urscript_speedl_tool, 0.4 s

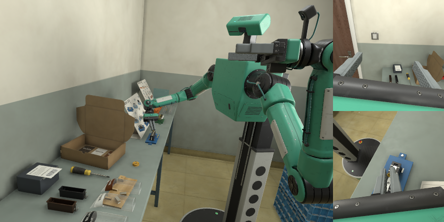R -48 539 1403, 30 67 -68, -92 0 -40, 8. L 172 -19 518, -98 7 16, 17 13 98, 110. Base. Camera 623, 3 27 96, 100 -9 0

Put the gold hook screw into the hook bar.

speedl(in_tool([-0.006, 0.001, 0.010, 0.00, 0.00, 0.00]), a=5) # right
rq_move(255) # right
speedl(in_tool([0.000, 0.000, 0.000, 0.00, 0.00, 0.00]), a=5) # left
rq_move(0) # left
set_base([0.000, 0.000, 0.000])
